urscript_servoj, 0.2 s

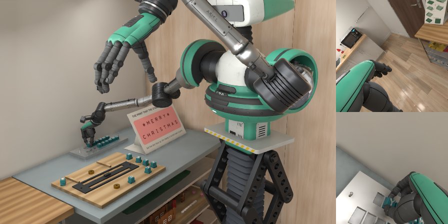R joints 6 52 18 44 27 -46 35, 308 -794 37, 0 1 -100, 33 -94 -1, 5, tips 15 32 124, 16 60 125, 7 45 63, -10 43 56, -22 42 51. L joints 98 38 -50 75 62 -103 26, 562 248 575, 0 0 -100, -100 0 0, 96, tips 15 12 123, 21 -106 124, 4 -106 125, -13 -107 122, -28 -104 102. Torso joints 423. Base. Camera 875 903 728, -51 -81 -29, -84 54 -3
servoj([0.1008, 0.9151, 0.3124, 0.7600, 0.4717, -0.7966, 0.6123]) # right
rq_move(242) # right
set_thumb([0.015, 0.032, 0.124]) # right
set_index([0.016, 0.060, 0.125]) # right
set_middle([0.007, 0.045, 0.063]) # right
set_ring([-0.010, 0.043, 0.056]) # right
set_little([-0.022, 0.042, 0.051]) # right
servoj([1.7174, 0.6573, -0.8793, 1.3042, 1.0870, -1.7922, 0.4562]) # left
rq_move(0) # left
set_thumb([0.015, 0.012, 0.123]) # left
set_index([0.021, -0.106, 0.124]) # left
set_middle([0.004, -0.106, 0.125]) # left
set_ring([-0.013, -0.107, 0.122]) # left
set_little([-0.028, -0.104, 0.102]) # left
set_torso([0.423])
set_base([0.000, 0.000, 0.0000])

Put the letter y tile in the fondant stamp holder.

servoj([0.1103, 0.9132, 0.3072, 0.7479, 0.4701, -0.7894, 0.6089]) # right
rq_move(255) # right
set_thumb([0.018, 0.047, 0.119]) # right
set_index([0.018, 0.047, 0.120]) # right
set_ring([-0.011, 0.044, 0.055]) # right
servoj([1.7175, 0.6569, -0.8795, 1.3033, 1.0868, -1.7919, 0.4558]) # left
set_base([0.000, 0.000, -0.0003])
